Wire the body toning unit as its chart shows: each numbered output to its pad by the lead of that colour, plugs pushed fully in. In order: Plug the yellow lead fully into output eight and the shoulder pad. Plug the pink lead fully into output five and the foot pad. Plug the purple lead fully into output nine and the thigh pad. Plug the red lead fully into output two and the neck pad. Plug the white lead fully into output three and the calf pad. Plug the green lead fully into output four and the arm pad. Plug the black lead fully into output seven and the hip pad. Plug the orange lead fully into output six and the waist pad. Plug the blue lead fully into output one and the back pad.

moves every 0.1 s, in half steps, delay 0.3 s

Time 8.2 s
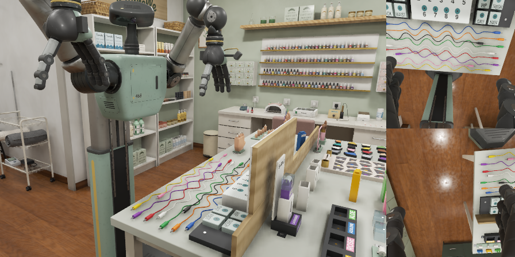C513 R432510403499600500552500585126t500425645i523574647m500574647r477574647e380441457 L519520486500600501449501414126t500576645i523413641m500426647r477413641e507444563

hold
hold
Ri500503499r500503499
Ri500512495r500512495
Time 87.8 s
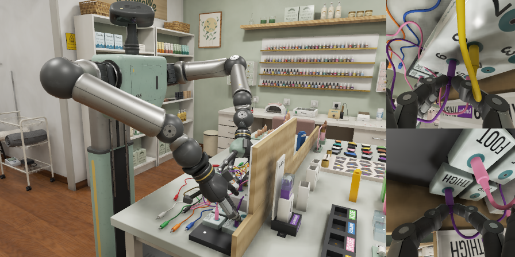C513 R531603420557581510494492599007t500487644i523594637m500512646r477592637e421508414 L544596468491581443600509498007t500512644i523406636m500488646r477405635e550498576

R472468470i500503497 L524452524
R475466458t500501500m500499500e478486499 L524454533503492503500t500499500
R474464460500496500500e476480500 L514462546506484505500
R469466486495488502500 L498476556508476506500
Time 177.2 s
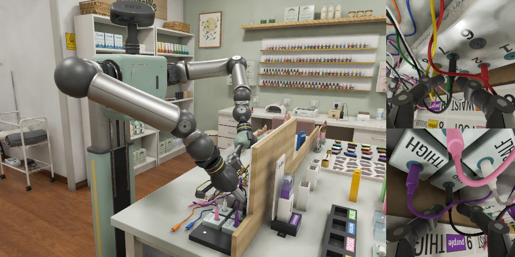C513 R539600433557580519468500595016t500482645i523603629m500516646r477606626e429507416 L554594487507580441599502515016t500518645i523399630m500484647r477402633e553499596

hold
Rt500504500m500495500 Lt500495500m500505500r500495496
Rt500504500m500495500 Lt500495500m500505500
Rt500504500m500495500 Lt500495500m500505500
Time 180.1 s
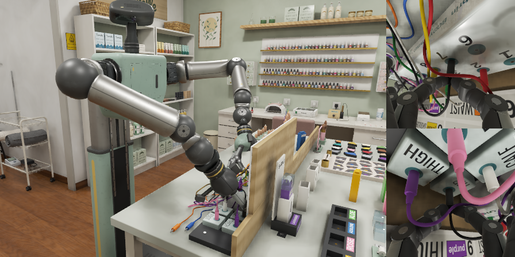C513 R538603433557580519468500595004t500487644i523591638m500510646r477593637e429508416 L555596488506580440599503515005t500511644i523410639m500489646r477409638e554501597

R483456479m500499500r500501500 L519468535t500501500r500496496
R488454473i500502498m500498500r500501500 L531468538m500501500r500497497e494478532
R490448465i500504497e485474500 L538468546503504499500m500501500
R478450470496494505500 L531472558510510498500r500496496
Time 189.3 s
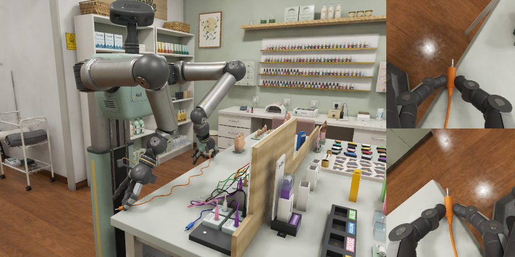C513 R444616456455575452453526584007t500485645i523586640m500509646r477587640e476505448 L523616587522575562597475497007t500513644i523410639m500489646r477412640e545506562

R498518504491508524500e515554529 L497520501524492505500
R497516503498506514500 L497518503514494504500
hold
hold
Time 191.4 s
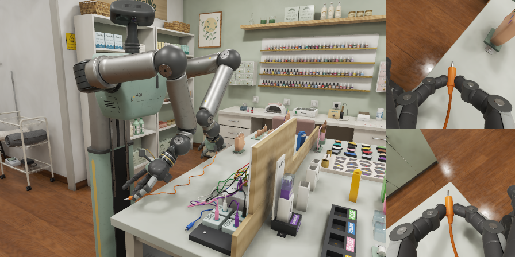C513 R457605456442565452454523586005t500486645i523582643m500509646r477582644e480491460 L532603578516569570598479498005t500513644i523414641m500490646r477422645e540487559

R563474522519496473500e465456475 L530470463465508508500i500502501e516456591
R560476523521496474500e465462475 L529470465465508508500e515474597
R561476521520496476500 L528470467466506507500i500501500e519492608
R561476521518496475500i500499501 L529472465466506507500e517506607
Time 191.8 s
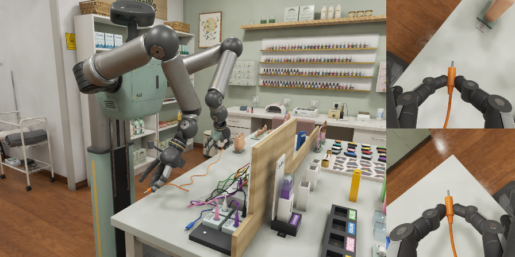C513 R471599461457581461455518587005t500486645i523579644m500509646r477579644e474480455 L539597569513586550599486498005t500513644i523419644m500490646r477423645e544476578

R563474522519496473500e461494456 L529472465465508508500e509508601
R559474520521496474500e459506450 L528472467465508508500i500502501m500535477e504516597
R557476520521496474500 L530472463466506507500e505528595
R559476520518496475500 L530474463466506507500e503540585
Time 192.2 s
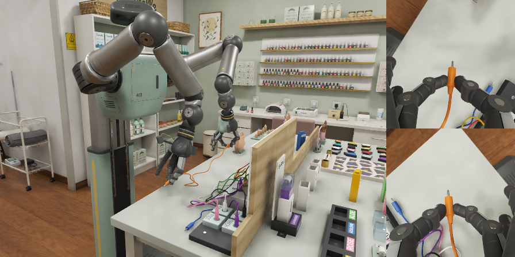C513 R485594466474592472455514588005t500486645i523579645m500509646r477578645e466474448 L545591561510596525599491495005t500513644i523421644m500490646r477423645e547475601

R561476521518496475500 L532476464465506508500e500542577
R561478521521496474500 L533476462465506508500e496536566
R559476520521496474500 L534480460466506507500
R558478518518496475500 L533482456466506507500
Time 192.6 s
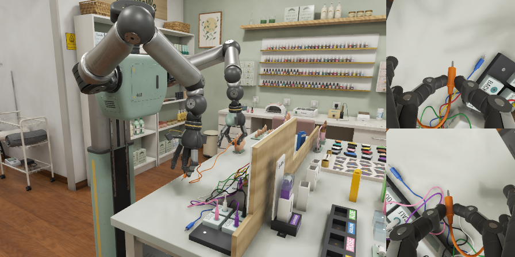C513 R500589470493599486455509589005t500486645i523578645m500509646r477578645e458473441 L552586552504600499600496492005t500513644i523422645m500490646r477423645e547482621

R560478519518496475500 L537484449465508508500
R559478520521496474500 L543490445465508508500
R559478520521496474500 L547496440465506508500
R560478519519496473500 L549502437465506508500e512530488
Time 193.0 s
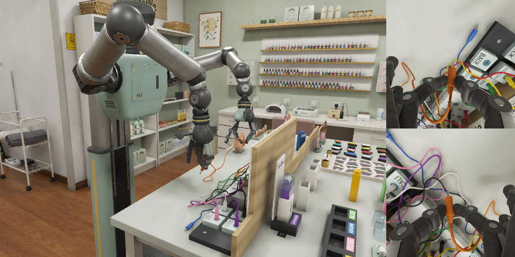C513 R514585475512599500454505589005t500486645i523578645m500509646r477578645e453475436 L560581542497596473599499487005t500513644i523422645m500490646r477423645e546489631

R560476519519496473500 L545518439469506506500
R559478520521496474500 L536536450476504504500
R557478520520496476500 L517550473486502502500
R556478521518496475500e497528488 L505558489
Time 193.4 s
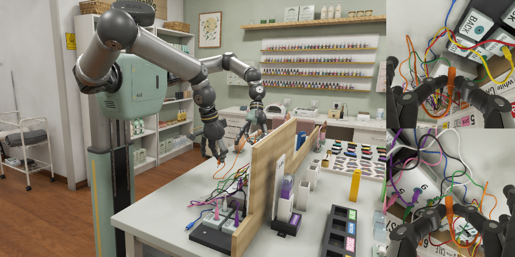C513 R528580480530594515452502588005t500486645i523578645m500509646r477578645e449480431 L571581528489586451598502482005t500513644i523422645m500490646r477423645e548495629

R545482516514496480500e502520495 L496556498498500499500
R534486513512498483500 L495548502
R517492506 L497524501
hold
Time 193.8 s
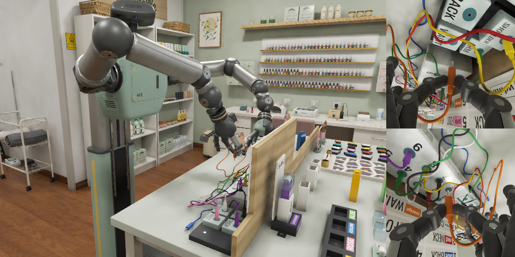C513 R540576484543586527450499586005t500486645i523578645m500509646r477578645e448484429 L575591523487582444598502480005t500513644i523422645m500490646r477423645e550501626

hold
L496498500
hold
hold
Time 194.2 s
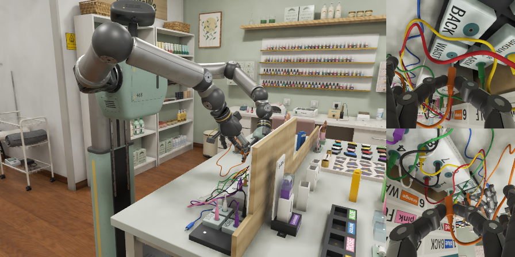C513 R545574486549581532449498586005t500486645i523578645m500509646r477578645e448487428 L575598523487581443598502480005t500513644i523422645m500490646r477423645e551505625

hold
L498508499499500502500
L496516498500500504500
L497516497500500504500
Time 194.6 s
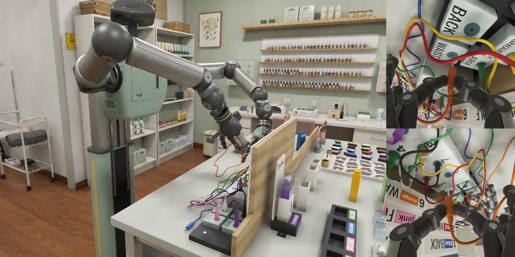C513 R545574486549581532449498586005t500486645i523578645m500509646r477578645e448487428 L574598523487581443598502480005t500513644i523422645m500490646r477423645e551505625

L496510494
L495508491
L494506493
L495504496
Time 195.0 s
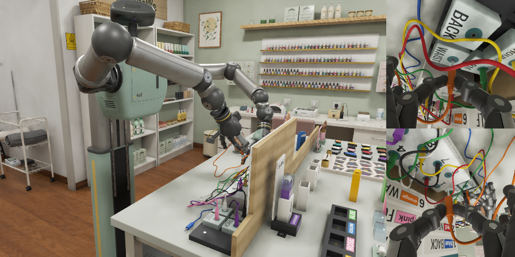C513 R545574486549581532449498586005t500486645i523578645m500509646r477578645e448487428 L574601522485581443598504480005t500513644i523422645m500490646r477423645e551507623

hold
L499504502
L499508502
L499510502
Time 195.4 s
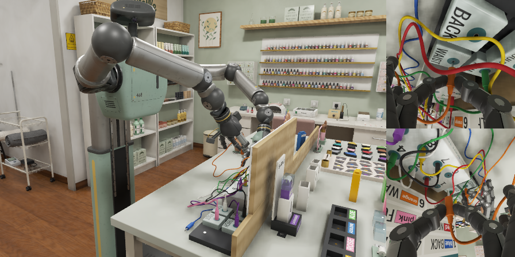C513 R545574486549581532449498586005t500486645i523578645m500509646r477578645e448487428 L574602521485581443598504480005t500513644i523422645m500490646r477423645e552507622

L499512502
hold
hold
L497506501
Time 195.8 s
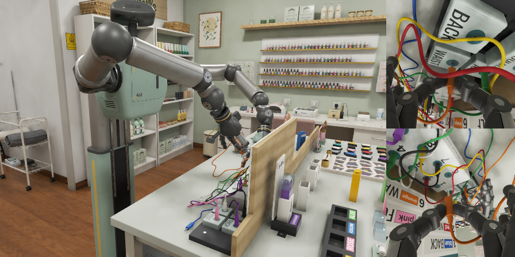C513 R545574486549581532449498586005t500486645i523578645m500509646r477578645e448487428 L574603521485581443598504480005t500513644i523422645m500490646r477423645e552508622

hold
Lm500534478r500499500
Lt500482492i500494497m500526485r500493497
L497504501t500494498i500483490m500509496r500484491
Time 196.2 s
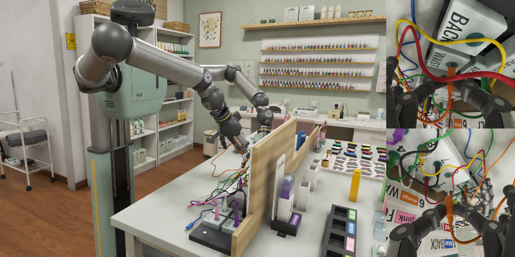C513 R545574486549581532449498586005t500486645i523578645m500509646r477578645e448487428 L574604521485581443598504480005t500513644i523422645m500490646r477423645e552508622

Lt500503501i500482489m500496501r500481489
Lt500505501m500495501r500484489
L497504501t500505501i500488491m500495500r500488491
Lt500504501m500496500
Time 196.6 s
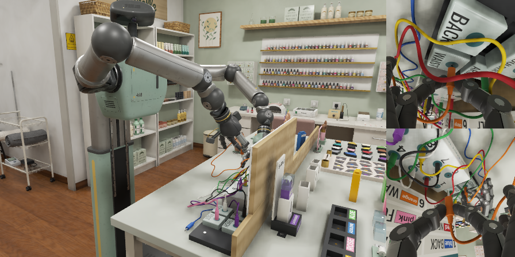C513 R545574486549581532449498586005t500486645i523578645m500509646r477578645e448487428 L574604521485581443598504480007t500513644i523413641m500489646r477413640e552508621

L496488498t500502500i500494495m500499500r500496496
L496478498r500496496
L498474499t500499500
L497478501r500498498
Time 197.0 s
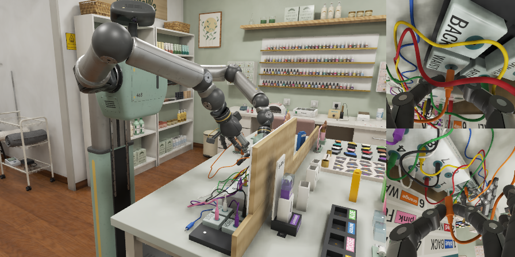C513 R545574486549581532449498586005t500486645i523578645m500509646r477578645e448487428 L574604521485581443598504480016t500517645i523399630m500484646r477401632e552508621

L497486501
hold
Lr500495495
Lt500498500m500502500
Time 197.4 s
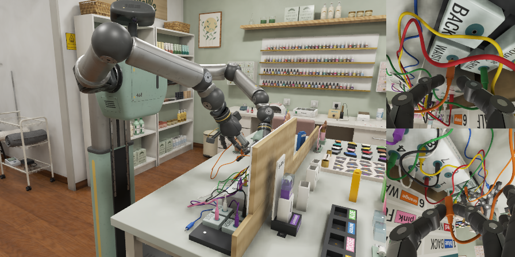C513 R545574486549581532449498586005t500486645i523578645m500509646r477578645e448487428 L574600521485581443598504480015t500517645i523397629m500484647r477402633e551506623

Lt500495500m500505500
hold
Lt500495500m500505500
Lt500495500m500505500
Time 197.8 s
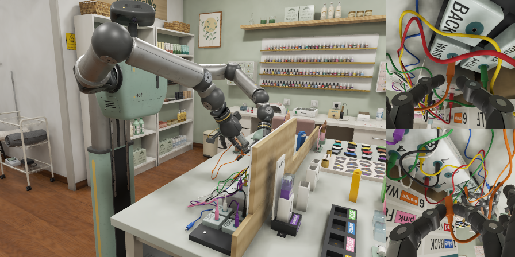C513 R545574486549581532449498586005t500486645i523578645m500509646r477578645e448487428 L574600521485581443598504480013t500516645i523397629m500485647r477403634e551506623

Lt500495500m500505500
Lt500499500m500502499
Lt500493497i500502502m500512495r500496497
Lt500486493i500506505m500522489r500499500
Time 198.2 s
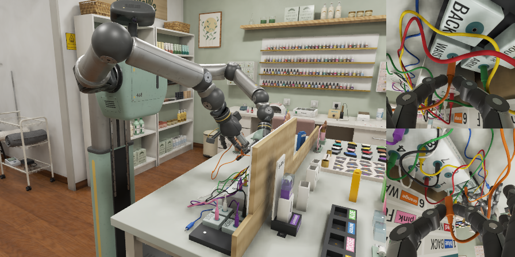C513 R545574486549581532449498586005t500486645i523578645m500509646r477578645e448487428 L574600521485581443598504480004t500511645i523397629m500489647r477402633e551506623

Lt500482491m500528485r500503503
L498500499i500506505r500507505e502496490
L499506502i500506505m500526486r500507506
L499514506i500506505r500507505
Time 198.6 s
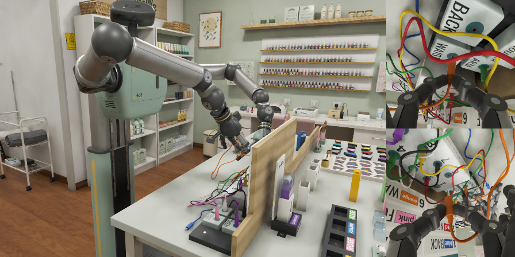C513 R545574486549581532449498586005t500486645i523578645m500509646r477578645e448487428 L574600521485581443598504480001t500510645i523400632m500491647r477401632e551506623

L497520507i500507505r500507504
L498526505
L498532508r500504503
L498536510i500503502r500506503
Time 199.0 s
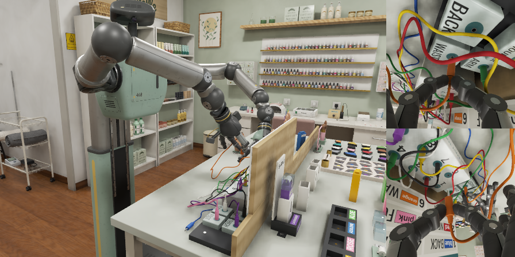C513 R545574486549581532449498586005t500486645i523578645m500509646r477578645e448486428 L574600521485581443598504480000t500509645i523406636m500491647r477408638e551506622

L497528507
Li500503502r500501500
Li500501501r500502501
Lr500503501
